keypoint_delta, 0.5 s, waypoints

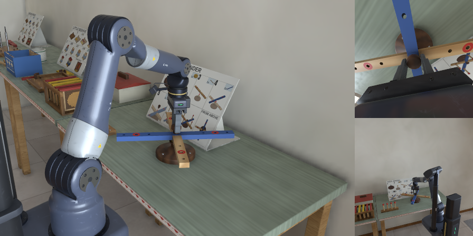R 10 510 1157, -1 100 0, -21 0 98, 36. Base. Camera 625, 1 38 92, 100 -3 0

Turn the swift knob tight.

R500499500447500526553501474 B500500500
